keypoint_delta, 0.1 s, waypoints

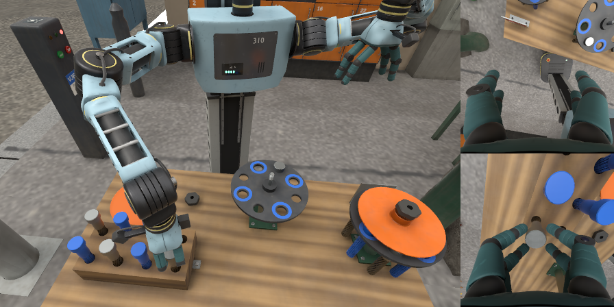R -123 543 240, 0 100 0, -30 0 95, 28, tips 19 -22 131, 19 22 131, -19 22 131, -19 -21 131. L 360 279 597, 0 100 0, -98 0 -19, 112, tips 19 66 131, 19 -66 131, -19 -66 131, -19 66 131. Base. Camera 1441, 1 69 72, 100 -2 0

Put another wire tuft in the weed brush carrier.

R500501500498501505501501495t500505500i500495500m500495500r500505500 L500500500 B501500500
